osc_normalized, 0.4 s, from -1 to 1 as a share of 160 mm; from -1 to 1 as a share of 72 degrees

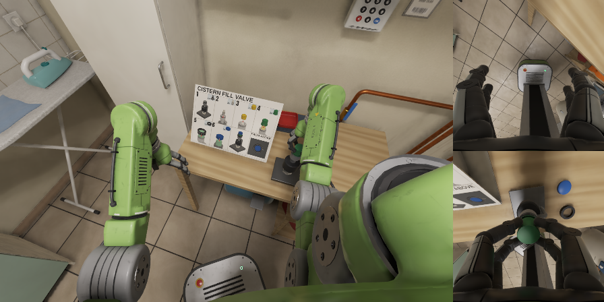R 441 -430 210, 0 0 -100, -66 -75 0, 17, tips 19 -16 145, 18 17 145, -18 17 146, -18 -17 146. L 450 89 266, 0 0 -100, 0 -100 0, 126, tips 18 74 147, 18 -74 147, -18 -74 147, -18 74 147. Base. Camera 101 -22 835, 54 -16 -82, -29 -96 0

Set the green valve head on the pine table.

[0.001, -0.004, 0.042, 0.000, 0.000, 0.000, 1.00, 0.000, 0.007, -0.003, 0.000, -0.004, 0.003, 0.000, -0.008, -0.003, 0.000, 0.012, -0.002, 0.000, 0.000, 0.000, 0.000, 0.000, 0.000, -1.00, 0.000, 0.000, 0.000, 0.000, 0.000, 0.000, 0.000, 0.000, 0.000, 0.000, 0.000, 0.000, 0.000, 0.000, 0.000]
